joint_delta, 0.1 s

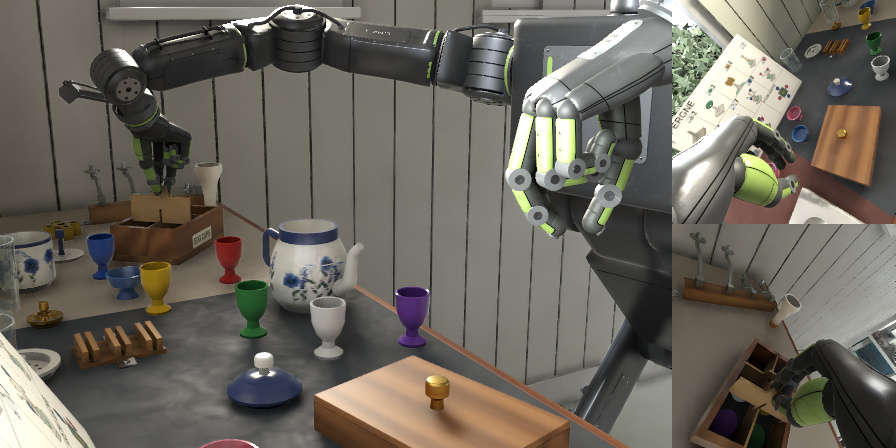R joints 106 50 -126 51 86 -111 139, 452 -574 115, -7 -6 -100, -82 -57 9, 0, tips 15 40 124, 23 53 125, 6 53 125, -10 42 56, -22 41 51. L joints 94 61 -72 92 98 -75 -8, 523 276 232, 0 0 -100, -76 65 0, 13, tips 15 -33 125, 24 -60 125, 6 -61 126, -10 -40 66, -21 -39 60. Torso joints 341. Base. Camera 982 597 363, -59 -77 -25, -79 61 -1

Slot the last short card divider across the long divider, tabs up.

R495496499496499500501500t503524489i497488495m499488494r500500500l501499501 L500500500500500500500501t500500500i500500500m500500500r500500500l500500500 B500500500
